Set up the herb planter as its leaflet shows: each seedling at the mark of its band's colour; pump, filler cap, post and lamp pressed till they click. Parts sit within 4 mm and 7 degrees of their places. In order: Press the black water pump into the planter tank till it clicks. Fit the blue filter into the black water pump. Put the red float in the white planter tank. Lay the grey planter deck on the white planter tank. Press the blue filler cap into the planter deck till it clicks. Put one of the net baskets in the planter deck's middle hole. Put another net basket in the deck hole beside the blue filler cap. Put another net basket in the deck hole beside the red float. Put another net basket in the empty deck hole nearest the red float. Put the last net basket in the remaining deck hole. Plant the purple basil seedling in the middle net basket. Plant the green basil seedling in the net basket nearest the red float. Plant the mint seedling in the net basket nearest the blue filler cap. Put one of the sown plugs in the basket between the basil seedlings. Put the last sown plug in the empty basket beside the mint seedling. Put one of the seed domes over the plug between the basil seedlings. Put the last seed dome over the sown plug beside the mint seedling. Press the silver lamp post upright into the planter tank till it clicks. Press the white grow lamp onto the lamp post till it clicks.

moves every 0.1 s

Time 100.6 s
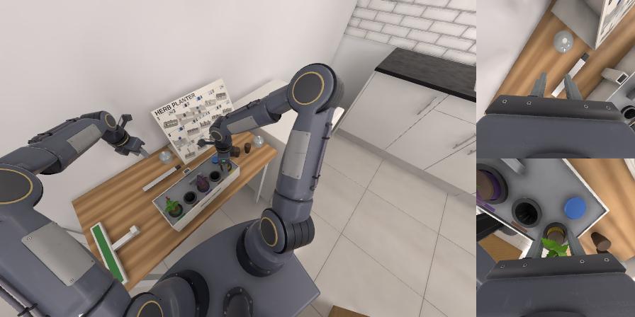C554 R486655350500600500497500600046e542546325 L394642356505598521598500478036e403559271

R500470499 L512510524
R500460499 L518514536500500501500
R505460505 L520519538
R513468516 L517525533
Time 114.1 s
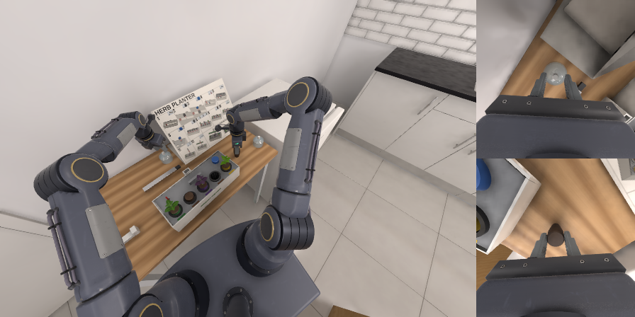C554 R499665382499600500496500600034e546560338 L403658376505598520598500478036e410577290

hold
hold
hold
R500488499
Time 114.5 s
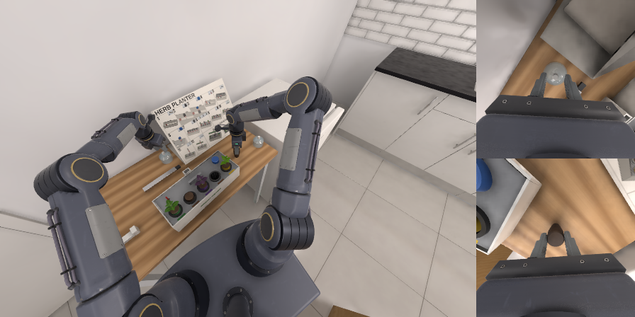C554 R499664381499600499496501600034e546560338 L403658376505598520598500478036e410577290

R499475498
R495462493e504485486
R489454486e503482483
R481455478e498481482
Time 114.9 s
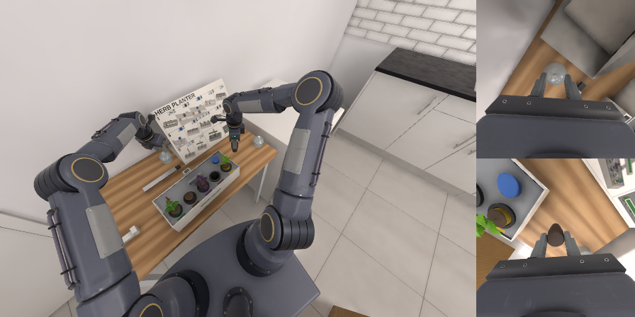C554 R495647378499600500496500600034e547553331 L403658376505598520598500478036e410577290

R474464471e493485485
R467471468
R462476468
R460480468
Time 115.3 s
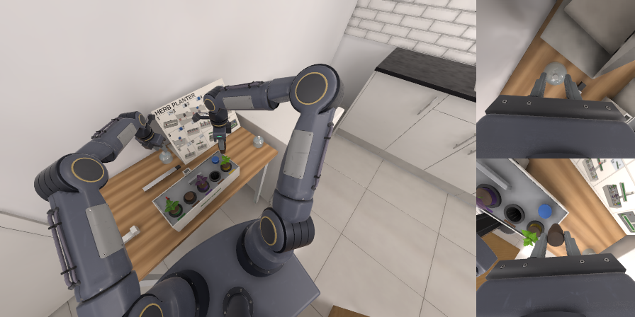C554 R480635364500600500496500600034e543547325 L403658377505598520598500478036e410577290

R462483468500500500500
R476490461
R491499452
R504508452
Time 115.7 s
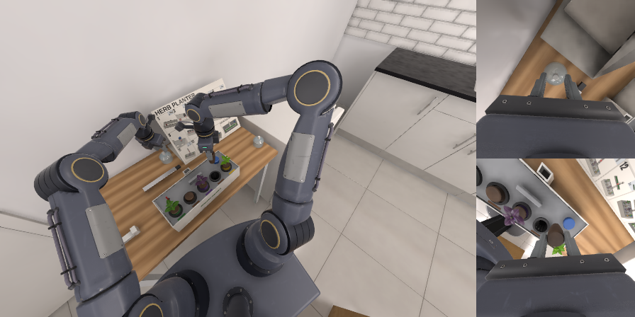C554 R472633346500600500496500600034e539544321 L403658376505598520598500478036e410577290

R510515458
R508521474
R503523490
R501525497
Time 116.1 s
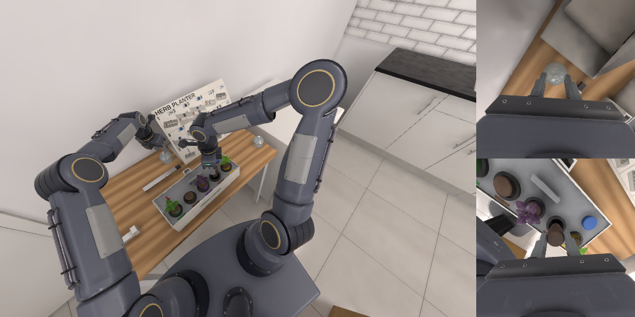C554 R475642337500600500496500600034e540542319 L403658377505598520598500478036e410577290

R500525499
R500525499
R500522500
R501515499e495508511
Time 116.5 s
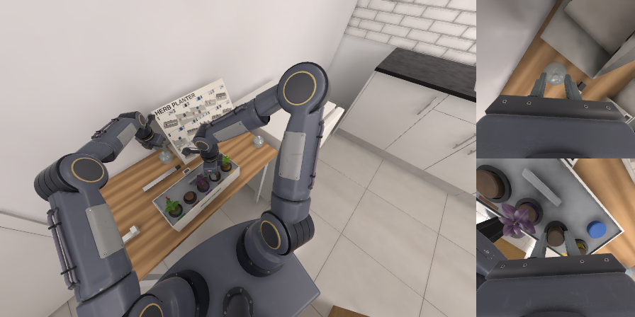C554 R475653337500600500496500600034e536546324 L403658377505598520598500478036e410577290

R501509499
R500504499
hold
hold
hold
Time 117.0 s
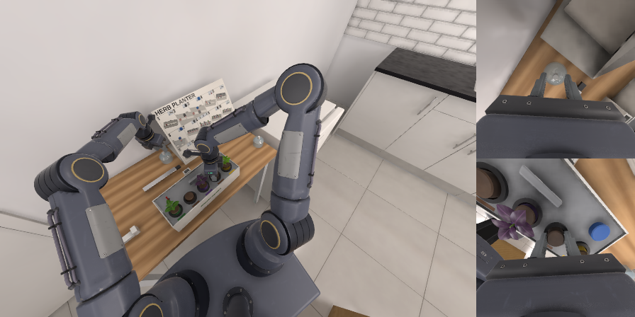C554 R475655337500600500496500600034e535547326 L403658377505598520598500478036e410577290

R501499500 L500506498
R501499500500500500515 L500512498
R500499499500500500512 L500513498
R500499499 L500509499500500500470
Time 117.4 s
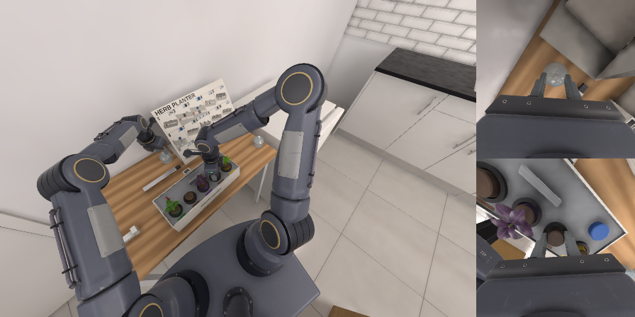C554 R475655338500600500496500600038e535547326 L403662376505598520598500478036e410579291

L500505499
L500502499
hold
hold
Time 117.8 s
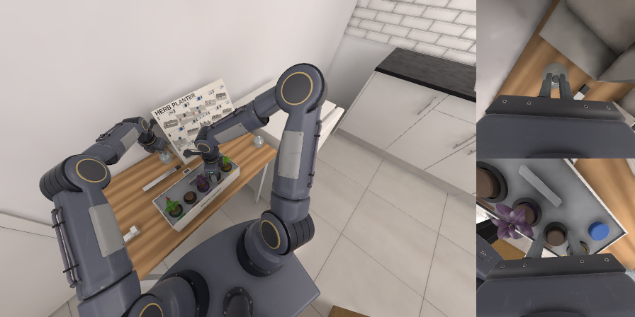C554 R475655338500600500496500600046e535547326 L403664376505598520598500478014e410580291

hold
hold
hold
R500489499 L501491499
R501476499 L503482496
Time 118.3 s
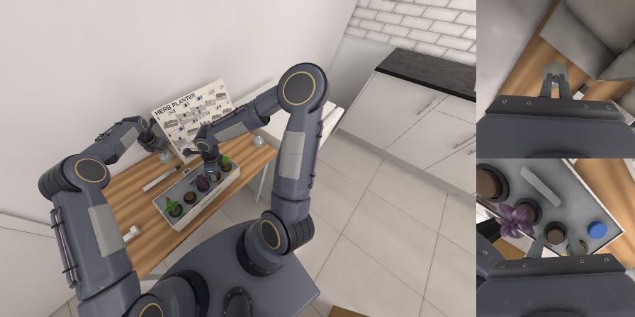C554 R475652338499600500496500600046e536546325 L403662376505598520598500478013e410579291

R503462503 L510474485
R507455508 L518471472
R514461519 L523472464500502500500
R522471531500500500490 L526475459500504500500
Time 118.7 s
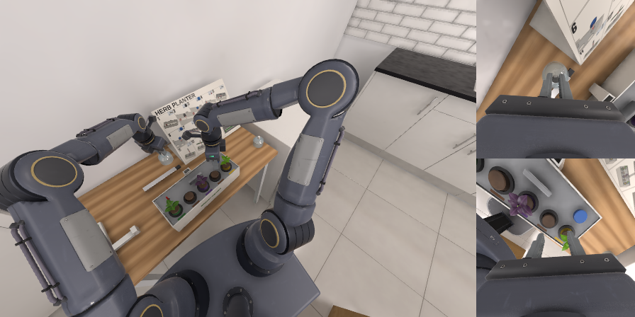C554 R479635344499600500496500600046e544541317 L412650364505598521597500476013e411564282

R528485537 L528478458500505500500
R532497539 L528478458499506500500
R535504540 L529478457499506500500
R535507540 L529478456499505499500
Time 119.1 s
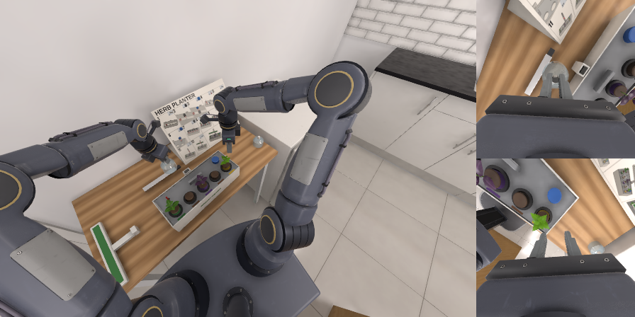C554 R493634362499600499496501600036e549542317 L424641346506598520595501468013e413549266

R534509538 L528478457499505499500
R534511538501500499500 L527478457499506500500
R534513537 L527476459500506500500
R535514537e509516517 L528474459500505500500
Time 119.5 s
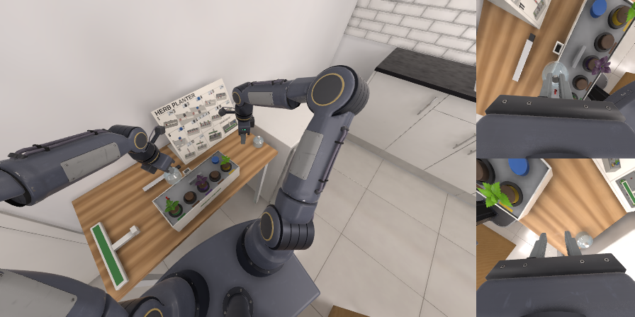C554 R509639379500600499496501600036e552547322 L436630327508598520592501461013e416539250

R534514537 L532479461499505500500
R533514537 L535488466499505500500
R533516538 L531505472499505499500
R531518536 L523521479
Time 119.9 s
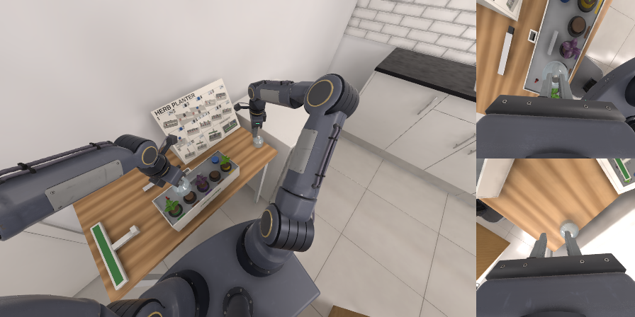C554 R523646396500600499496500600036e555555331 L449629314509598518589500454013e419534239

R526523531 L512527489500502500500
R519527524 L504526496500501500500
R510524512 L500524498
R502516502 L499522499
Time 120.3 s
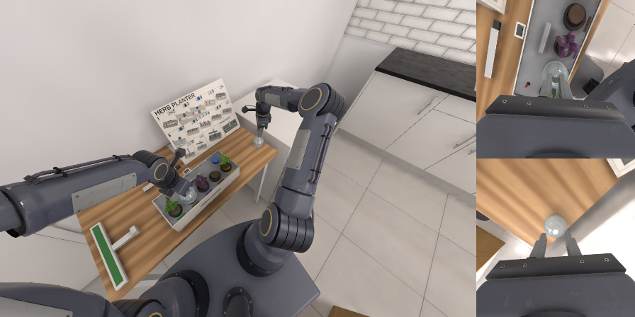C554 R530657404500600499496501600036e557564338 L451641312509598518588500453013e420535244

R500507499 L499517498
L500510499
L500505499
R499499498
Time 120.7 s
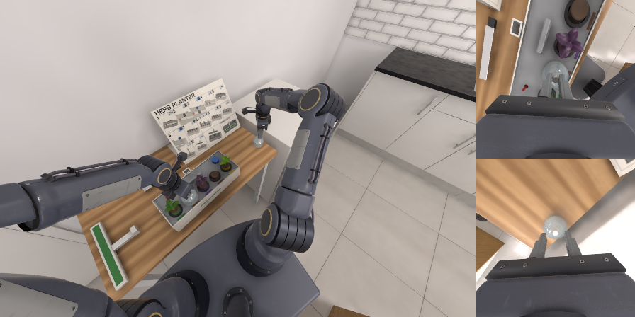C554 R530658404500600500496500600036e557565339 L451645312509598518588500453013e420536248

hold
hold
L500499499
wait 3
R500506499 L499500499500500500514
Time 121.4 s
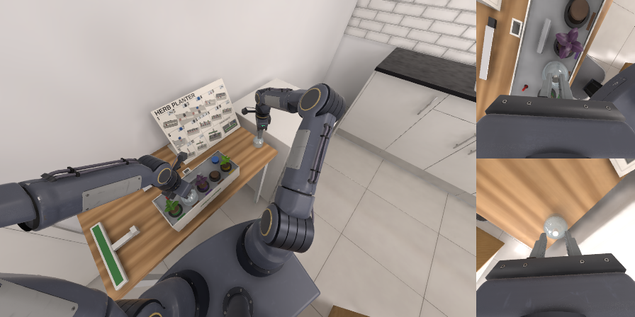C554 R530658404500600500496500600036e557565339 L451645313509598518588500453013e420536248

R500512499 L499500499500500500511
R500513499
R500509498500500500470
R500505498 L500499498
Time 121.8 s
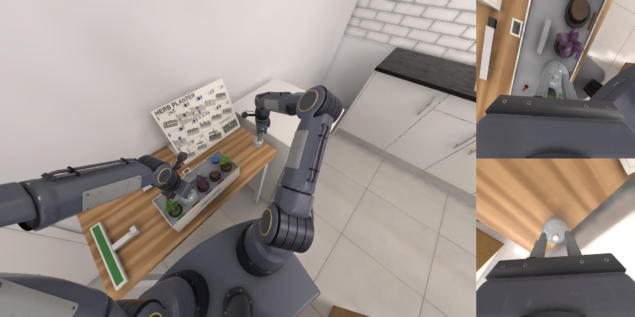C554 R530664404500600500496500600036e557567340 L451645313509598518588500453024e420536248

R500502499 L500499498
hold
hold
hold
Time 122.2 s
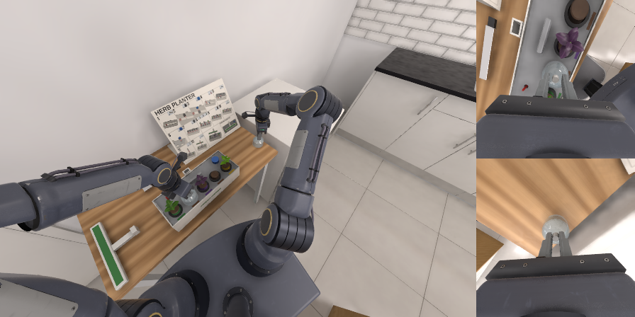C554 R530664404500600500496500600013e557568341 L451645312509598518588500453024e420536248

hold
hold
R499489498 L499489497500500501500
R497479496 L496479497498501502500
R489469486 L486476504493503505500
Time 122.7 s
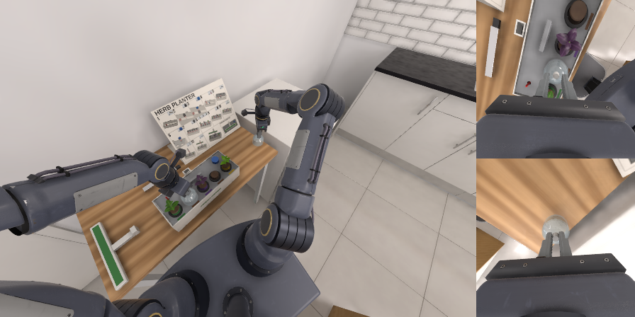C554 R529659403500600500496500600013e556565339 L450639312507599515588501452024e420535245

R481465476 L475480512488504509522
R475464470 L468492519485504511500
R473467467 L466507522485505511500
R470467465 L465517522485505511500
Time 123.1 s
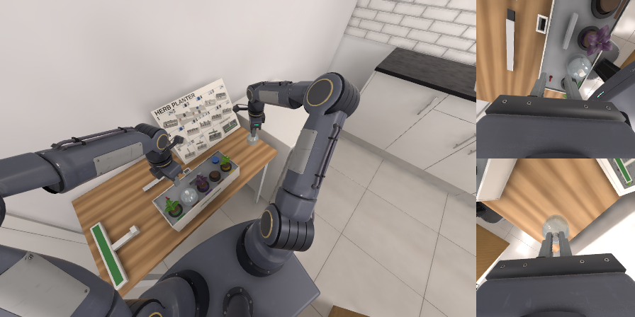C554 R518644390500600500496500600013e555554329 L436638321492599493584503446043e420540257

R470467463 L466521520485505511500
R471468463 L467523519486505511500
R471470463 L468524519486505512500
R470471463 L469523520486505512500
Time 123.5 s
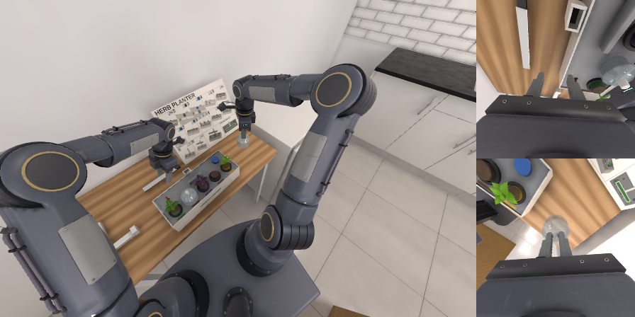C554 R505630374500600501496499600013e552544319 L422648330474592472579503439046e423553277

R469472463 L468522521486505511500
R468475462 L467520520486505511500
R468479461 L468520520486505511500
R467486459 L473523518487505511500
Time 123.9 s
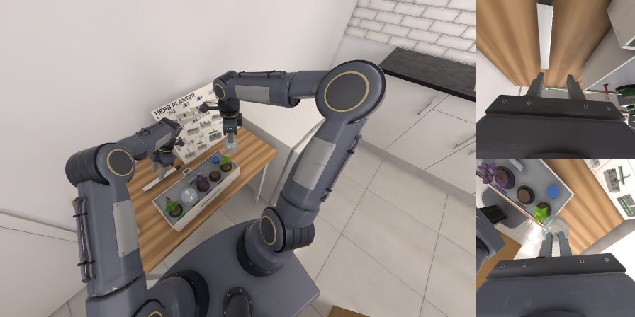C554 R493621360500600500496500600013e550539311 L409656339460581457575501433046e428572294

R465493457 L477527514488505510500
R466503458 L487523507493503506500
R468513460e488503510 L496518501498502503500
R476526470 L500510499
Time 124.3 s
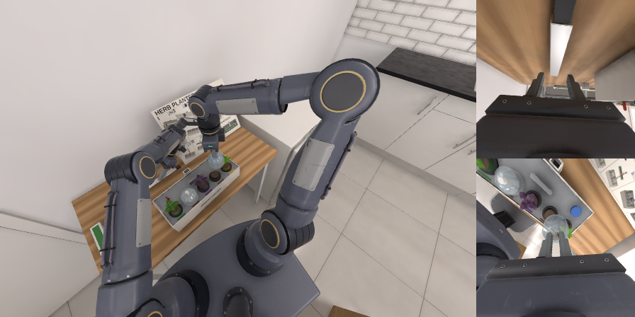C554 R477624341500600500496500600013e546539311 L403667343450571450571500430046e432589302

R486536482
R494534492 L500499499500500500500
R498528497 L500499499
R500525498
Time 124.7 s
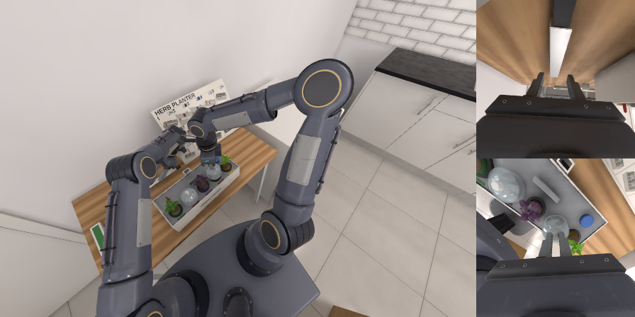C554 R475638337500600500496500600013e541541318 L403667343450571450571500430046e432589302

R500523499
R500516499
R501511499
R500504499
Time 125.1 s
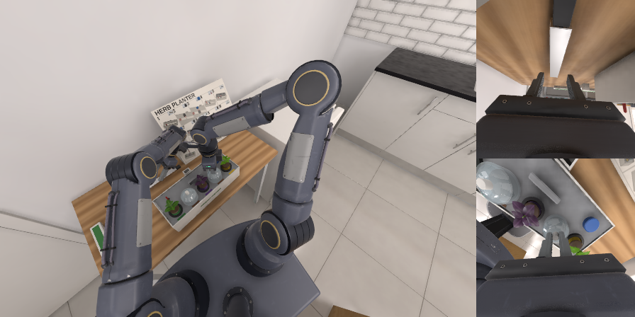C554 R475644338500600500496500600013e539543321 L403667343450571450571500430046e432589302

hold
hold
R500501499 L499508500
R499500499500500500514 L499515501
R499500499500500500511 L499516501
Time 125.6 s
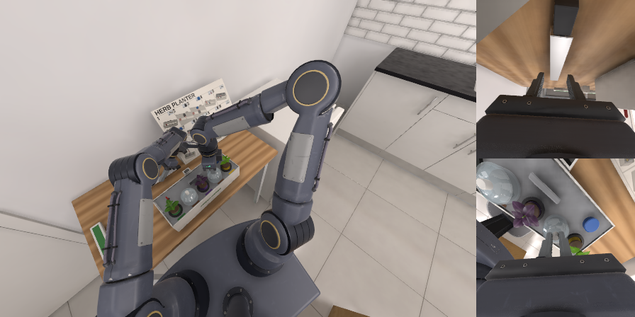C554 R474644338500600500496500600013e538543321 L403671343450571450571500430046e432592303

L500512500500500500467
L500507499
L500503499
hold
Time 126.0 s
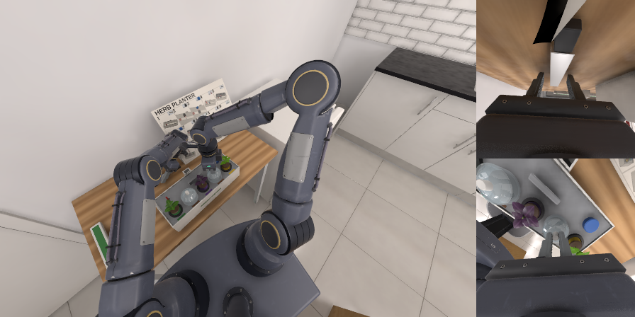C554 R474644338500600500496500600013e538543321 L403674343450571450571500430044e432595304

hold
hold
hold
hold
hold
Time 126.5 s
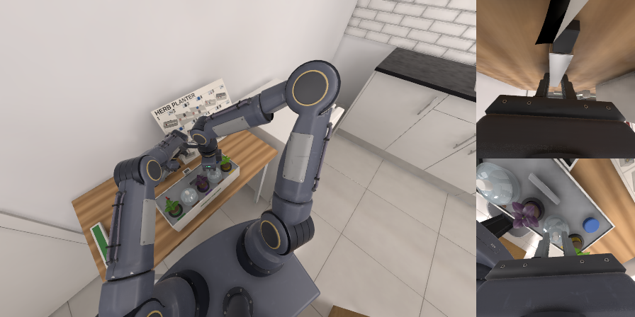C554 R474645337500600500496500600024e538544321 L403674343450571450571500430023e432595304

R501488499 L500490498502499500500
R503477501 L500481498504498500500
R514472510 L502477499508494501500
R526474520 L503479500511489501500
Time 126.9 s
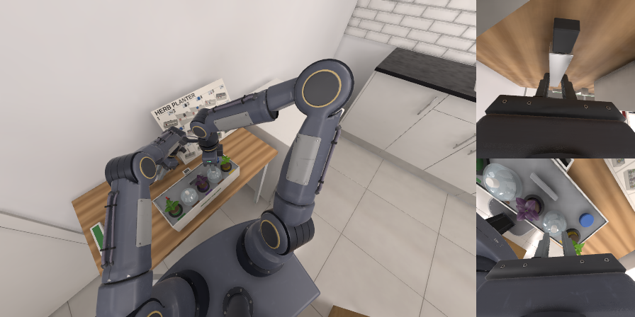C554 R476638338500600500496500600024e543541317 L403669343451573452573503432023e431588302

R535483528 L503479500514488501500
R541494532 L503479500515488501500
R542504533 L505479500515488501500
R541508533 L507480500514488501500
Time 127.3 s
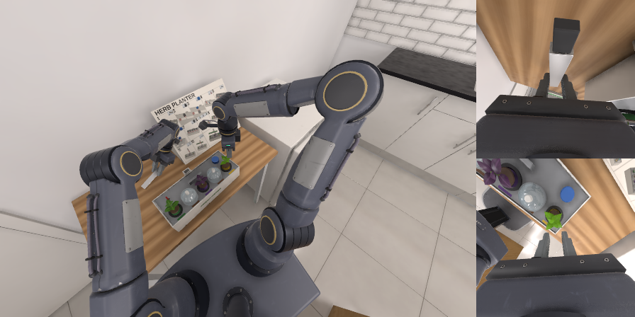C554 R492633351500600500496500600024e551540312 L405661344458581460584518448023e428576296

R541510534 L508480499514488501500
R540512533 L510481498514487501500
R538512532 L511482498514487501500
R535511530 L513483498515488501500
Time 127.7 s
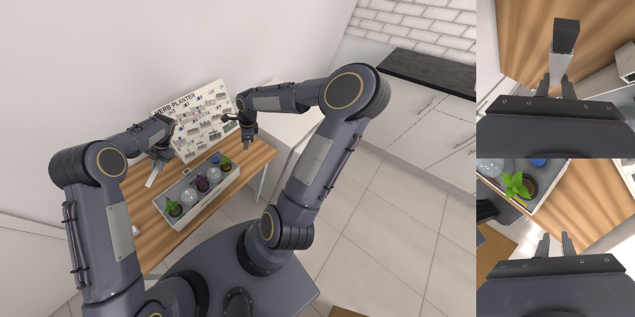C554 R511639368500600499496501600024e555542315 L409652344463589472592529473023e428565289

R526509522 L515484498515488502500
R515505513e506507508 L516486498514488502500
R506502506 L516486499514488501500
L515485500514488501500
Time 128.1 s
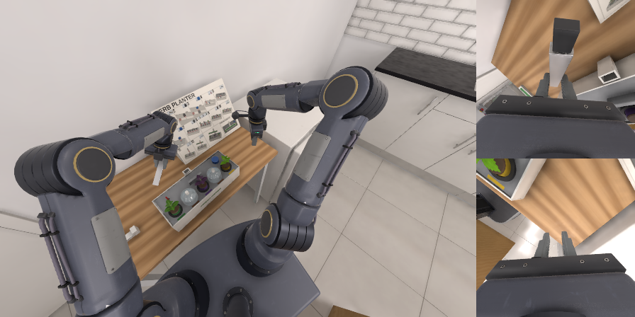C554 R519642376500600499496501600024e557545318 L415646344465592484594535494023e431555282

L515484501515488501500
R500499498 L516484502515488501500
L515484502515488501500
L515484502515488502500
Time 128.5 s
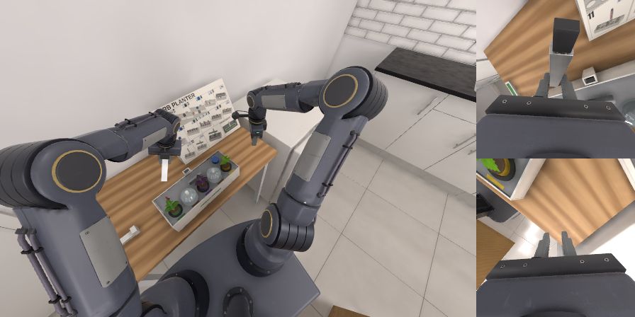C554 R519642376500600500496500600024e557545318 L423639345464593501591534523023e435548275

L516485503514488502500
L516485503514488501500
L516486503515488501500
L516487503515488502500
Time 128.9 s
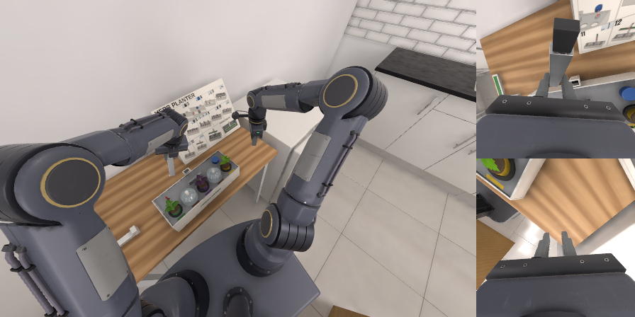C554 R519642376500600500496500600024e557545318 L430633347461591514584529547023e442543269

L517488502514488502500e515494492
L518489502514488501500
L516494502514489501500
L514501502513490501500
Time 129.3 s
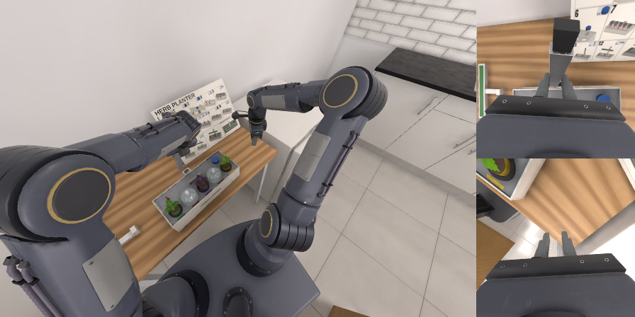C554 R519642376500600500496500600024e557545318 L438629348455586526573518566023e449540266

L509508501509493501500
L503512499
L499509499
L499504499
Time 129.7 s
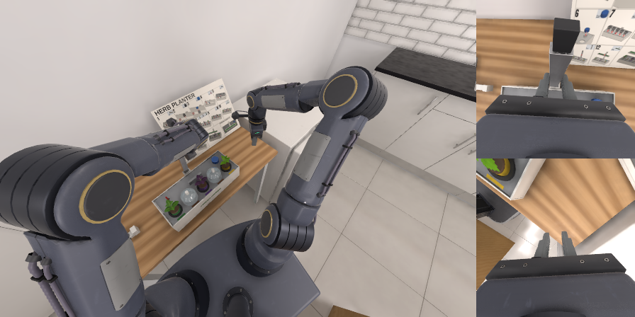C554 R519642376500600500496500600024e557545318 L440633349453583529569514571023e454541267

hold
L500500498
hold
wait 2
L500502496500499500500
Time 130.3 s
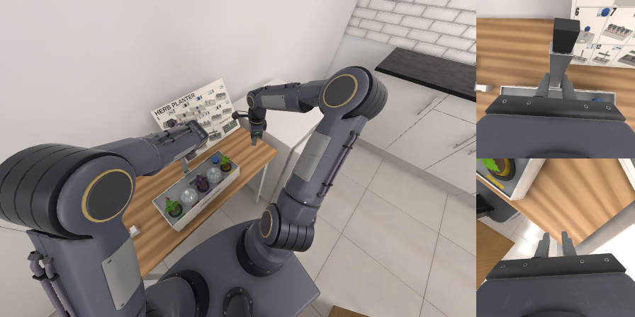C554 R519642376500600500496500600024e557545318 L440634349453583529569514571023e454542267

L501505495
L501506496
L500505498
L499503502
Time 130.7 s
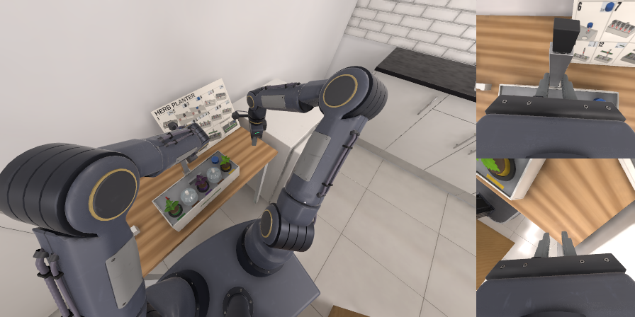C554 R519642376500600500496500600024e557545318 L440636348452583529568514572023e455542268

L499502505501500500500
L500501502504500501500
L501500496508500502500
L502499493511500502500
